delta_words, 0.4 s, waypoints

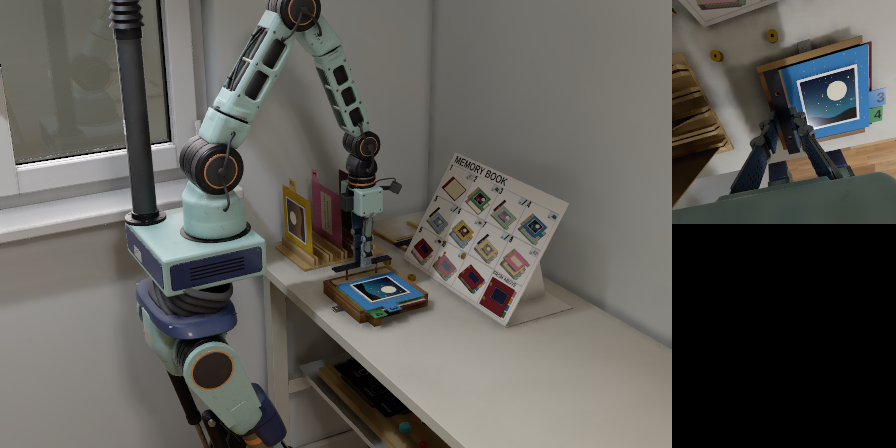R 53 869 1945, 1 100 1, 47 0 -88, 21. Base. Camera 954, 0 37 93, 100 1 0

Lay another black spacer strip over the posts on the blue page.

R down 10 tipaway 0 close 21 B500500500
